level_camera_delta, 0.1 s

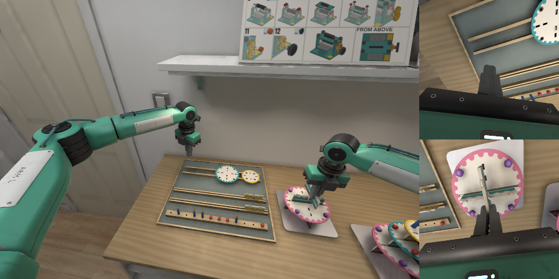R 372 481 365, 0 100 0, 99 0 -15, 3. L -95 466 581, 0 100 -1, 81 -1 -59, 0. Base. Camera 615, 0 55 83, 100 0 0

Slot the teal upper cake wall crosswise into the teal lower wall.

R500506500500500500497 L500500500500500500501 B500500500
